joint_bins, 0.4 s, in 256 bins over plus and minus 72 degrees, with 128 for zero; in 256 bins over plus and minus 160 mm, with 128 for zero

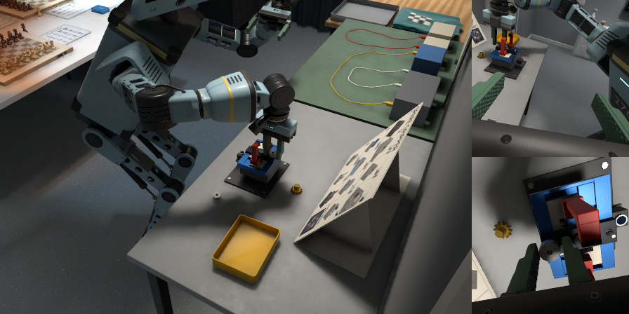R joints -28 125 65 86 -73 91 -42, 555 -394 107, 0 0 -100, -94 35 0, 29. L joints 91 23 -20 102 -62 86 -30, 462 67 261, -27 -94 -21, -96 27 4, 110. Torso joints 325. Base. Camera 610 -1293 870, -13 74 -66, 98 18 0

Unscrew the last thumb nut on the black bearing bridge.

133 129 121 128 131 125 212 68 128 128 128 128 128 128 128 255 128 128 128 128
